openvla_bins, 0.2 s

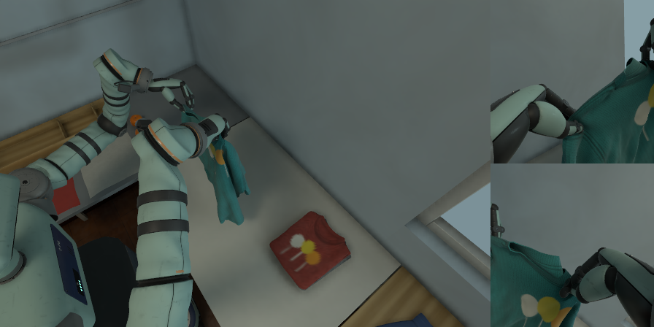R -71 -61 602, -1 22 98, 72 -67 16, 0, tips 8 43 100, 16 27 98, 2 50 109. L -157 -146 714, 47 78 40, -83 54 -8, 0, tips 11 -35 105, 17 -44 106, 3 -44 106. Base. Camera 980, -3 -56 -83

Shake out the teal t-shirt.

125 129 129 134 135 138 0 128 128 128 128 128 128 128 128 128 122 115 124 146 118 125 0 128 128 128 128 128 128 128 128 128 128 128 128
